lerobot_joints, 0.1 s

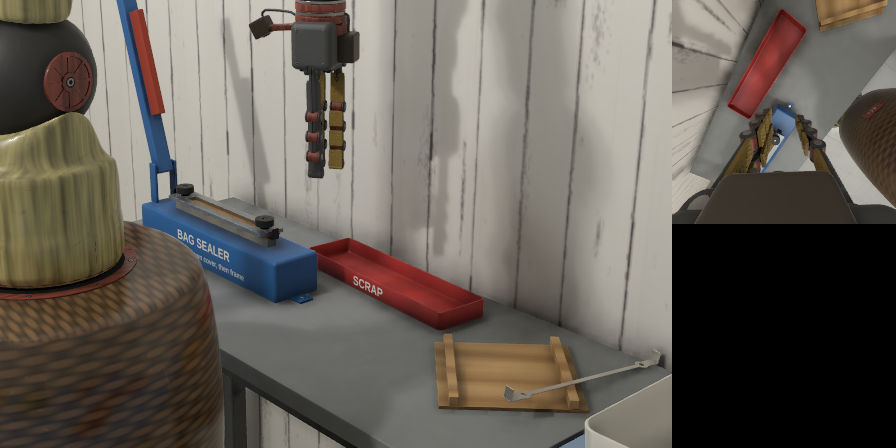R joints -20 2 28 111 -1 39 70, 456 151 197, 0 -1 -100, -76 -65 1, 38. Torso joints 247. Camera -273 -989 576, 52 79 -33, 84 -55 0
{"j1.pos": -19.7, "j2.pos": 2.4, "j3.pos": 27.8, "j4.pos": 111.1, "j5.pos": -0.7, "j6.pos": 38.7, "j7.pos": 69.7, "grip.pos": 28, "t1.pos": 246.5}

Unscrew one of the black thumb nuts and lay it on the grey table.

{"j1.pos": -22.7, "j2.pos": 2.4, "j3.pos": 28.4, "j4.pos": 111.5, "j5.pos": -0.3, "j6.pos": 37.4, "j7.pos": 82.3, "grip.pos": 29, "t1.pos": 246.5}
